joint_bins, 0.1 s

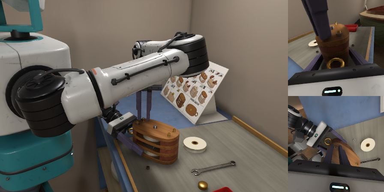R joints 103 14 -102 91 -78 81 28, 446 -16 135, 0 0 -100, 72 -69 0, 22. L joints 67 38 -111 101 -124 -11 6, 437 -59 34, 25 -92 -31, -96 -26 0, 98. Torso joints 388. Base. Camera -59 -652 552, 58 72 -38, 79 -62 1

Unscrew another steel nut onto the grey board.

130 127 126 128 130 126 172 44 128 128 128 128 128 128 128 176 128 128 128 128
